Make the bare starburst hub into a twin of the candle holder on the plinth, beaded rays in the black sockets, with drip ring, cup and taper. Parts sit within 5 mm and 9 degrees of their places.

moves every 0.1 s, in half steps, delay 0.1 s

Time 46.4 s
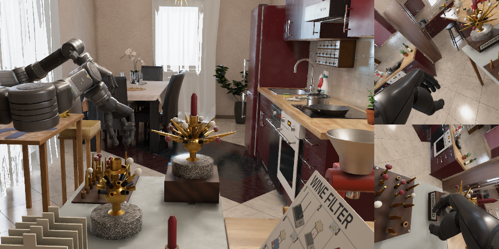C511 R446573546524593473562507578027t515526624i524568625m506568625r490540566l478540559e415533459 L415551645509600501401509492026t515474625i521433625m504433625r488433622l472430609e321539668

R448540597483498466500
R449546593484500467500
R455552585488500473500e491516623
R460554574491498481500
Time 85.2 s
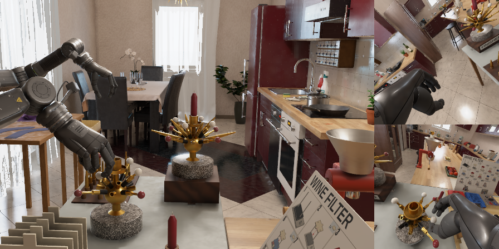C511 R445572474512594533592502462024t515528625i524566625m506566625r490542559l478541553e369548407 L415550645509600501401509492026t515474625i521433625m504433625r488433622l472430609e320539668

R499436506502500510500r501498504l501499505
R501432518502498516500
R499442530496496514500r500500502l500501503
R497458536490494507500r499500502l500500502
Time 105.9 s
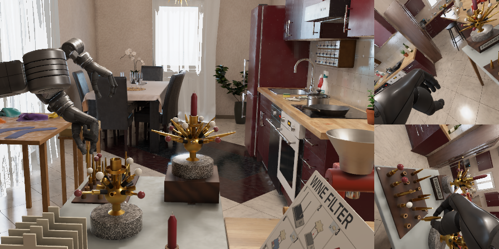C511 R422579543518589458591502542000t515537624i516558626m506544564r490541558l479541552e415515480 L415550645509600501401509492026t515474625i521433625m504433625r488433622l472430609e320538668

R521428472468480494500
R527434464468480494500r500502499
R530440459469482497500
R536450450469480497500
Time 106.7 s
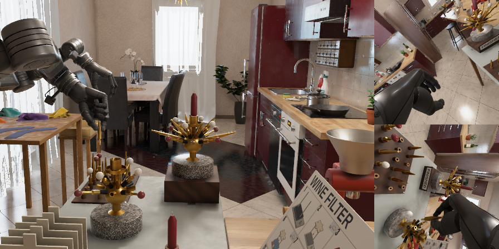C511 R436559526537562431576521561000t515537624i516558626m506544564r490543556l478542551e410500470 L415550645509600501401509492026t515474625i521433625m504433625r488433622l472430609e320538668

R538540436471480500500
R531550441479484502500
R523552449487490501500
R516544459
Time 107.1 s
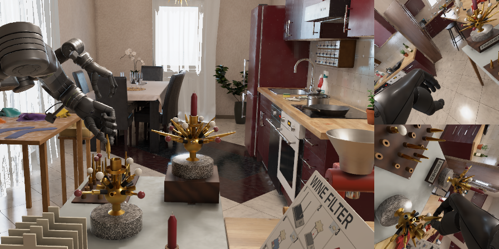C511 R443567514546550426568533565000t515537624i516558626m506544564r490543556l478542551e409503462 L415550645509600501401509492026t515474625i521433625m504433625r488433622l472430609e320538668

R509532469
R504516482500500500500
hold
hold
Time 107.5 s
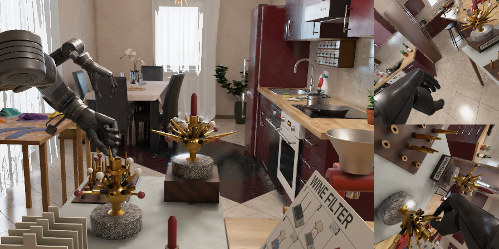C511 R445572509547548426568535565000t515537624i516558626m506544564r490543556l478542551e409507457 L415550645509600501401509492026t515474625i521433625m504433625r488433622l472430609e320538668

hold
R500498496505496498500
R500498491511492496500
R499500488
R499502488
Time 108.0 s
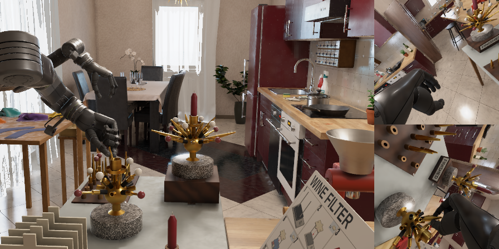C511 R446573508550550429566531568000t515537624i516558626m506544564r490543556l478542551e409508454 L415551645509600501401509492026t515474625i521433625m504433625r488433622l472430609e320538668

R501506492
R502508490
R503512488
R503514484
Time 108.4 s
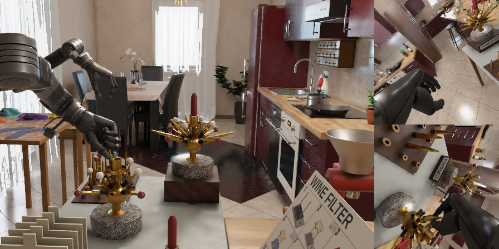C511 R446574506550551430566530569000t515537624i516558626m506544564r490543556l478542551e408509452 L415551645509600501401509492026t515474625i521433625m504433625r488433622l472430609e320538668

R503514484
R502510486e498500495
R501504492
R500500496
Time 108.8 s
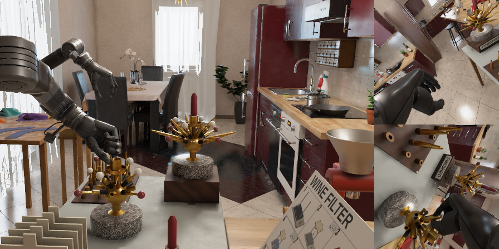C511 R447577504550551430566530569000t515537624i516558626m506544564r490543556l478542551e408510450 L415550645509600501401509492026t515474625i521433625m504433625r488433622l472430609e320538668

hold
hold
hold
Rt501504499i501496499
R499498497500498500500t501500500i500499500
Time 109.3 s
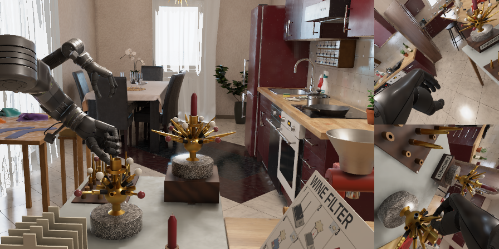C511 R447577504550551430566530569000t515537624i516558626m506544564r490543556l478542551e408510450 L415551645509600501401509492026t515474625i521433625m504433625r488433622l472430609e320538668

Rt500499500i500501500
R499498497501500498500t500498500i500502500
R497498497501502498500t500498500i500502500
R496498498t500497500i499503500
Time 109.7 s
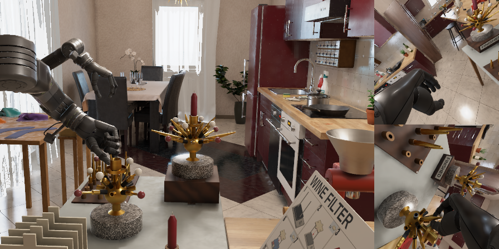C511 R447577504551550430566530569002t515535624i516560626m506544564r490543556l478542551e408510450 L415550645509600501401509492026t515474625i521433625m504433625r488433622l472430609e320538668

R490492508t500496500i499504500m500499503r500498503l500499502
R484482521t500496500m500499505r500499503l501497503
R479470537r500498506l500498505
R481460551501500503500r500499505
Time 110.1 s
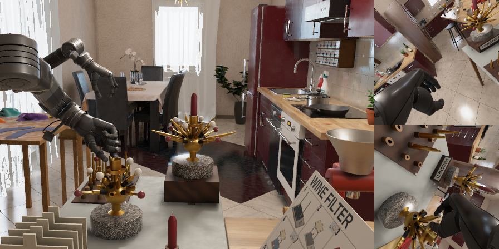C511 R445575507550550430566530569008t515531624i515564626m506543568r490542559l479539554e409509452 L415550645509600501401509492026t515474625i521433625m504433625r488433622l472430609e320538668

R487452569502498505500m500500502r500500504l500499503
R494448581506496507500m500500502r500500502l501500502e503468561
R498452591509494509500m500500502r500500502l501500502
R500462597512492508500m500500502
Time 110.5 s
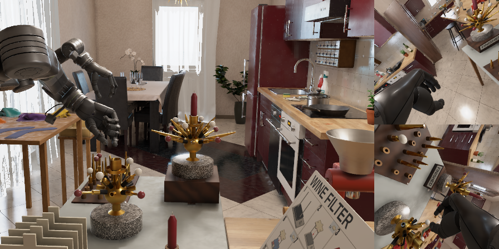C511 R443566522550554432564531571009t515530624i515564626m507543570r490541564l479539558e410504462 L415551645509600501401509492026t515474625i521433625m504433625r488433622l472430609e320538668

R497482593515490507500m500500502l500500501
R491504588518488504500m500500502r500500501
R483528578523486504500m500500502e511522538
R473550569527482503500m500501502e513534525
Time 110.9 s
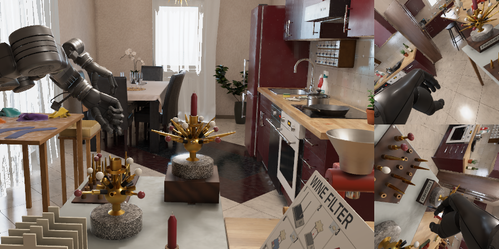C511 R443564541551563442557525578009t515530624i515564626m507543573r490541566l479539559e411504474 L415551645509600501401509492026t515474625i521433625m504433625r488433622l472430609e320538668

R467564553530482502500e515544505
R465574539530480501500e517556492
R464578526530482501500e516560485
R464580517526484501500
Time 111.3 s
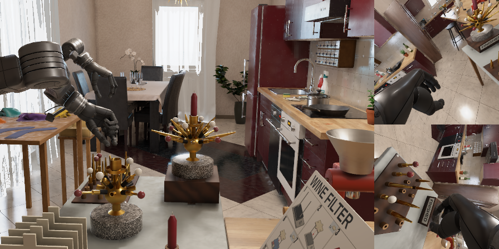C511 R437578553557573462546510588009t515530624i515564626m507544574r490541566l479539559e414512477 L415550645509600501401509492026t515474625i521433625m504433625r488433622l472430609e320538668

R472570509517490501500
R480560504509494500500
R491548500
R496534498
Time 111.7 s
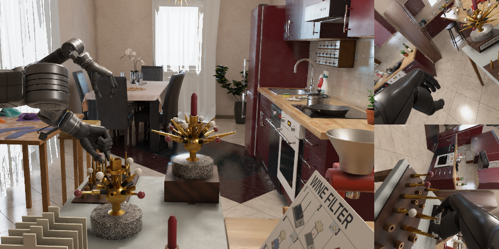C511 R432592556559577474541500591009t515530624i515564626m507544574r490541566l479539559e416524475 L415550645509600501401509492026t515474625i521433625m504433625r488433622l472430609e320538668

R499518497
hold
hold
hold
R500498496t500505500i501493500
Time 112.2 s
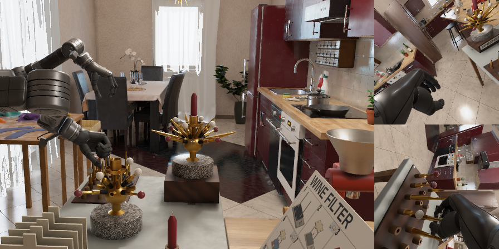C511 R432596556559577474540500591009t515530624i515564626m507544574r490541566l479539559e417528476 L415550645509600501401509492026t515474625i521433625m504433625r488433622l472430609e320538668

hold
Rt500505500i501493500
R499498497500502500500t500504500i501493500
Rt500504500i501493499
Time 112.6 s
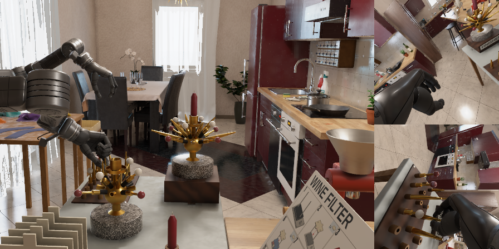C511 R432596555559577474541500591000t515535624i516557626m507544574r490541566l479539559e417528476 L415550645509600501401509492026t515474625i521433625m504433625r488433622l472430609e320538668

Rt500501500i500496499
Rt501506498i501493498m500500498r500500499l500501499
Rt501509497i501491497m500500497r500500497l501500497
Rm500500497l501501497
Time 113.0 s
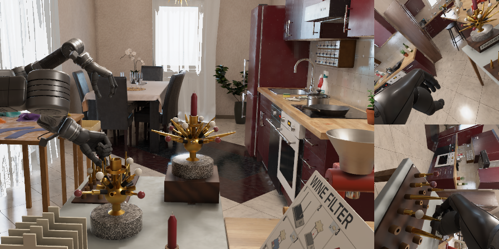C511 R432596555558577473541500591000t515535625i516554626m507544573r490541565l478539559e417528476 L415550645509600501401509492026t515474625i521433625m504433625r488433622l472430609e320538668

Rt501510497i502490497m500500497r500500497
Rm500500497r500500497l500500498
R497496497m500500497l500500498
R497484497m500500497r500500497l500500498
R499468497e498474495
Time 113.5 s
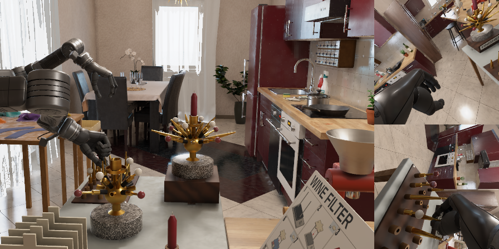C511 R432596555558577473541500591000t515536625i517554626m507544569r490541561l479540555e417528476 L415550645509600501401509492026t515474625i521433625m504433625r488433622l472430609e320538668

R500448500m500500497r500501497l500501498e496460498
R501434503497498501500
R505422513486494502500
R507432519475490506500m500501498r499501499l500501499
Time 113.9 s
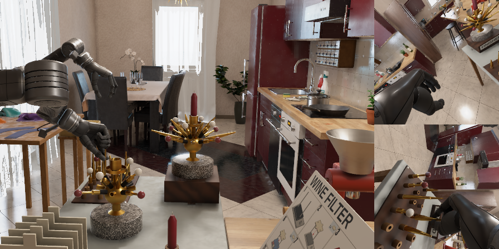C511 R432587556559577473541501591000t515536624i517554626m507544565r490541558l478540553e416521475 L415550645509600501401509492026t515474625i521433625m504433625r488433622l472430609e320537668

R509434524468486508500
R511444520465484510500
R515452516465484510500
R520454509465486510500
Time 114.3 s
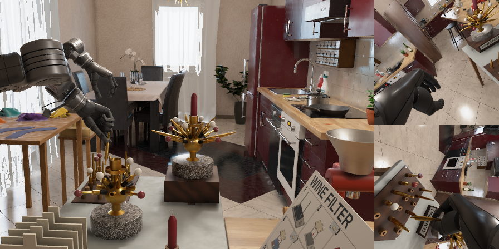C511 R434574560557573463532522592000t515536624i517554626m507545564r490542557l478541552e414509481 L415551645509600501401509492026t515474625i521433625m504433625r488433622l472430609e320538668

R528462497465486510500
R531472485465486510500
R531488475465486510500
R528502467465486510500
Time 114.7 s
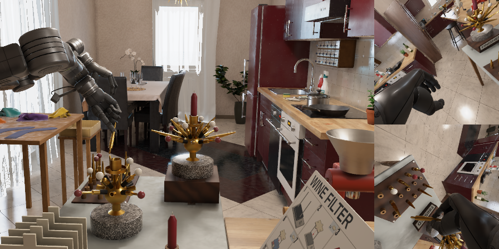C511 R440567560556567451521546586000t515536624i517554626m507545563r490542557l478541552e412504487 L415550645509600501401509492026t515474625i521433625m504433625r488433622l472430609e320538668

R525512463463486510500t503509498r500501499
R522516462463488510500e496502518
R516518464463488510500
R515518463465488510500
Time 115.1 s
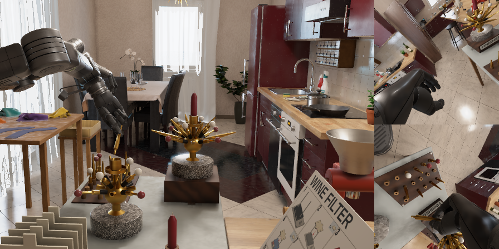C511 R445568553557557441509568573000t515536625i517554626m507545563r490543557l478542552e412505490 L415550645509600501401509492026t515474625i521433625m504433625r488433622l472430609e320538668

R514518465465488510500
R512520464465488510500
R512522464463488510500
R511524461463490510500
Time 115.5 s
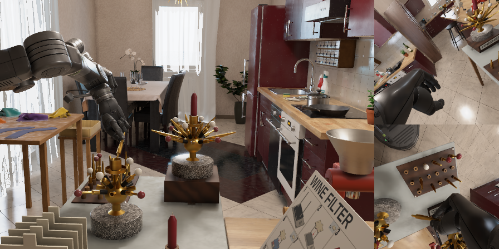C511 R448572546558545433498584554000t516536625i517554626m507545563r490543556l478542552e412507494 L415550645509600501401509492026t515474625i521433625m504433625r488433622l472430609e320538668

R511528452465490510500
R512532444470492508500
R513536433480494506500
R512536429e514524454
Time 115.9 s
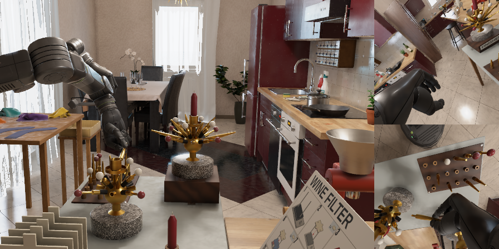C511 R451577537561532427488594532000t516536625i517554626m507545563r490543556l478542552e412511496 L415551645509600501401509492026t515474625i521433625m504433625r488433622l472430609e320538668

R507528435e513522447
R502520451
R499506473
R498500490
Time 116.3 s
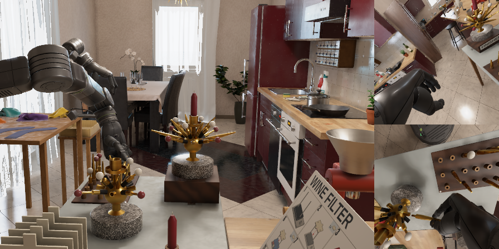C511 R453584525561530427487595528000t516536625i517554626m507545563r490543556l478542552e415515487 L415550645509600501401509492026t515474625i521433625m504433625r488433622l472430609e320538668

hold
hold
hold
hold
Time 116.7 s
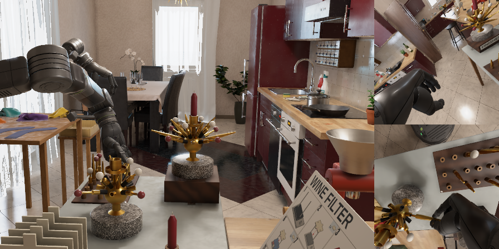C511 R453584524561530427487595528000t516536625i517554626m507545563r490543556l478542552e415515486 L415551646509600501401509492026t515474625i521433625m504433625r488433622l472430609e320538668

R500500496503498499500
R498500495
R497500492
R499500488
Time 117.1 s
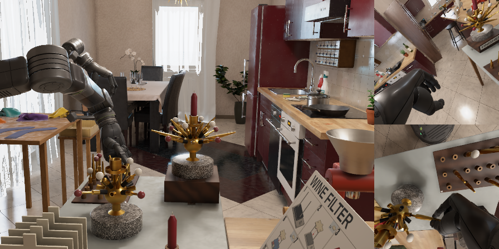C511 R453584523562531428487595529000t516536625i517554626m507545563r490543556l478542552e415515485 L415550645509600501401509492026t515474625i521433625m504433625r488433622l472430609e320538668

R498502484
R498504479
R497504477
R499504478
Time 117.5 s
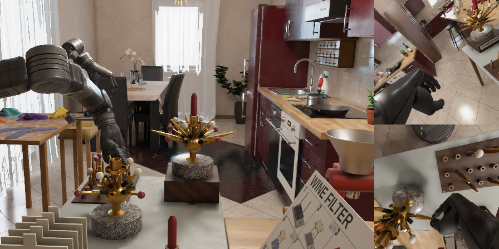C511 R453585521562530428487595529000t516536625i517554626m507545563r490543556l478542552e415515482 L415550645509600501401509492026t515474625i521433625m504433625r488433622l472430609e320538668

R497502481
R497500488
hold
R499498497
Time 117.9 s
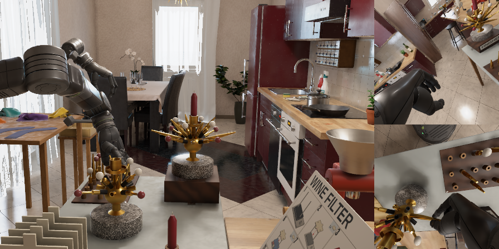C511 R453586518562531428487595529000t516536625i517554626m507545563r490543556l478542552e415515479 L415550645509600501401509492026t515474625i521433625m504433625r488433622l472430609e320538668

hold
hold
Rt501505499i500495499
R499498497501500503500t501500500i500499500
Rt500499500i500501500
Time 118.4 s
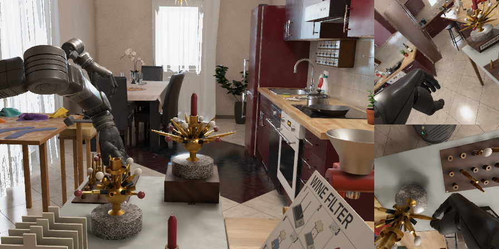C511 R453586518562531428487595529000t516536625i517554626m507545563r490543556l478542552e415515479 L415551645509600501401509492026t515474625i521433625m504433625r488433622l472430609e320538668

R499498497501500498500t500499500i500502500
Rt500499500i500503500
R496498498t500498500i499507501
R490492508t500493499i498513499m500499504r500499502l500499502
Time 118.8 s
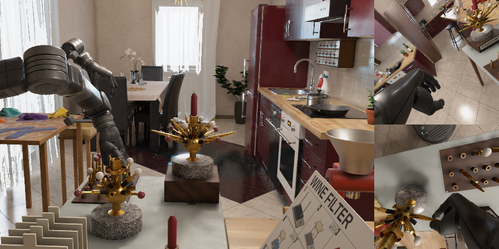C511 R453586518562531428487595529002t515533625i517554626m507545563r490543556l478542552e415515479 L415551645509600501401509492026t515474625i521433625m504433625r488433622l472430609e320538668

R479488521502500501500t500491499i498519499m500499507r501497504l501497503
R472484538509500504500t500496499i499511499m500498505r500498506l501498505
R472482547519500506500t500501500i500502500m500498504r500499504
R481482546528500511500i500496500m500499503
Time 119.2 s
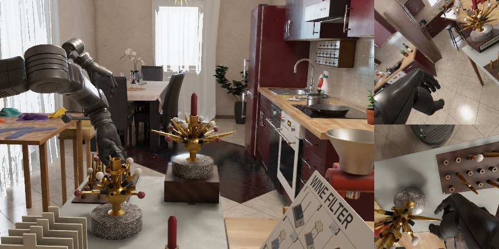C511 R450584522562533429486594531016t515525624i515570626m507543569r490540561l479539555e415514482 L415550645509600501401509492026t515474625i521433625m504433625r488433622l472430609e320538668

R489488539534500513500m499501504r500500502l500500502
R497492531538500513500r500500502e501502470
R499492530538500513500r500500502l500500502
R499492530538500513500r500500502
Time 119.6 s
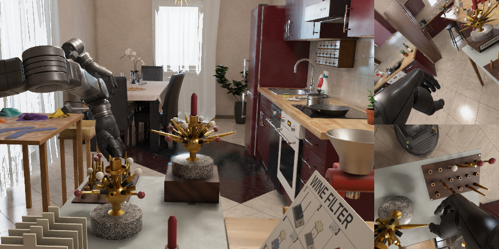C511 R447583532558553438479583551012t515528625i515566626m506543573r490540564l478539558e415514478 L415550645509600501401509492026t515474625i521433625m504433625r488433622l472430609e320538668

R501496531538500513500
R501498531538500513500
R503500532538500513500
R504502530537500515500
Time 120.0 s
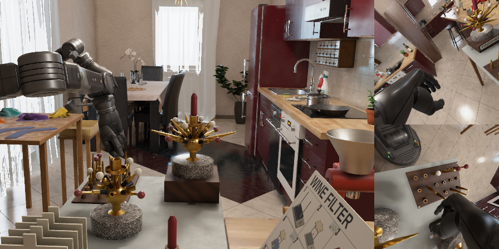C511 R447583539553572454472565571012t515528625i515566626m506543574r490540566l478539559e415517471 L415550645509600501401509492026t515474625i521433625m504433625r488433622l472430609e320538668

R505502528538500513500
R503506528538500513500e500532471
R500508529538498513500e499532473
R499514526540500514500
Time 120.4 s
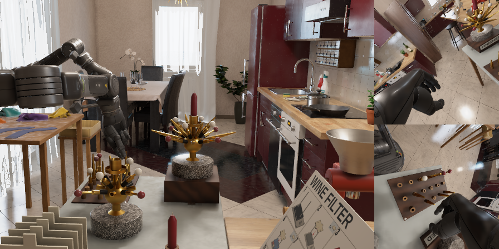C511 R448584547545586475467542585012t515528625i515566626m506543574r490540566l478539559e415524466 L415550645509600501401509492026t515474625i521433625m504433625r488433622l472430609e320538668

R498518523540500514500
R496528518537500515500
R493538515536500512500
R490552508526500510500
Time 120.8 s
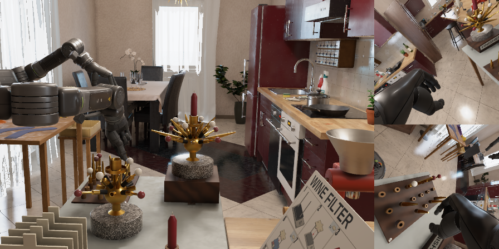C511 R447588553536593499465515592012t515528625i515566626m506543574r490540566l478539559e415533460 L415550645509600501401509492026t515474625i521433625m504433625r488433622l472430609e320538668

R488558501517500506500
R492552499
R495538496e498518499
R499520497e501502503
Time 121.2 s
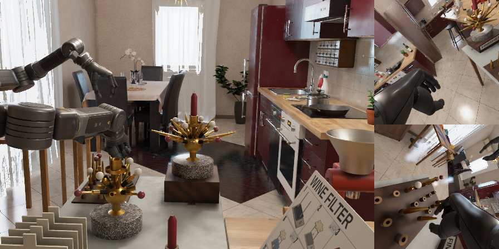C511 R446600555532594512464500593012t515528625i515566626m506543574r490540566l478539559e413543456 L415550645509600501401509492026t515474625i521433625m504433625r488433622l472430609e320538668

Re500500500
hold
hold
Rt500504500i500496500
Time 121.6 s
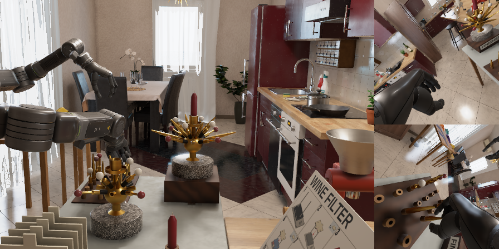C511 R446602555532594512464500593012t515528625i515566626m506543574r490540566l478539559e413544456 L415550645509600501401509492026t515474625i521433625m504433625r488433622l472430609e320538668

R499498497502498501500t500506500i501493500
Rt500506500i501493500
R499498497500502500500t500506500i501493500
Rt499506500i500493500
